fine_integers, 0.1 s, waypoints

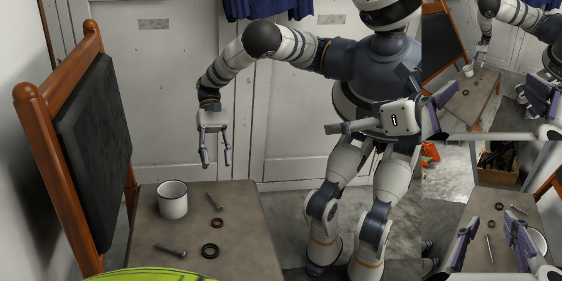R 427 -286 642, 54 57 -63, 76 -64 7, 49. L 441 48 872, -30 -82 -48, -94 35 -2, 120. Camera 1087 231 1187, -67 -55 -50, -63 78 0
42721,-28640,64227,-23260,-11315,-11629,4929,44117,4835,87238,12225,-17834,7442,12000

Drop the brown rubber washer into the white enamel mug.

45490,-24241,59476,-24718,-9802,-11783,4931,44117,4846,87228,12218,-17824,7447,12000
